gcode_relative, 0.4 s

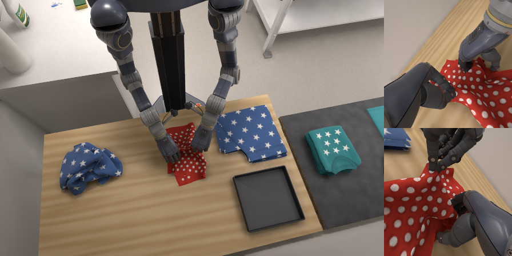R 445 -91 819, 2 1 -100, 91 40 2, 50, tips 15 14 125, 21 80 126, 4 77 126, -13 77 122, -27 79 109. L 459 15 881, -2 -9 -100, -83 56 -3, 0, tips 20 -41 124, 21 -51 126, 8 -50 125, -13 -47 122, -28 -49 109. Base. Camera 781 -87 1852, -39 10 -92, 22 97 1

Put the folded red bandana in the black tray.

T1 G91 G1 X0.0 Y0.0 Z0.0 A0.0 B0.0 C0.0 S34.4
T1 M100 (thumb) 0.1 5.3 0.0
T1 M100 (index) 0.0 -7.5 0.0
T1 M100 (middle) 0.0 -7.9 0.0
T1 M100 (ring) 0.0 -6.9 0.0
T1 M100 (little) -0.1 -6.7 0.0
